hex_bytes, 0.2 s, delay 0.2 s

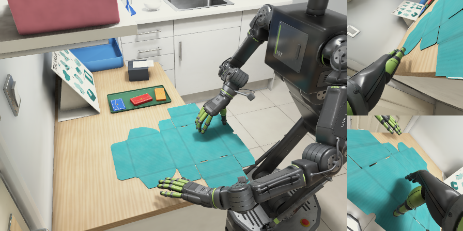R 143 747 948, -8 100 -2, -85 -8 -52, 96, tips 15 -12 123, 21 104 125, 4 107 125, -13 107 122, -28 104 102. L 11 795 596, -44 90 5, 73 39 -56, 30, tips 56 -104 74, 27 -144 97, 5 -153 102, -18 -145 97, -40 -122 87. Base. Camera 1589, -2 59 81, 100 3 0

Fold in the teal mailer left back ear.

80B7DB8AC61A7FD80F0008008008008008008008008008008008008008008008008028037FD8057F7804B1C800800800800800800800800800800800800800800800800800800
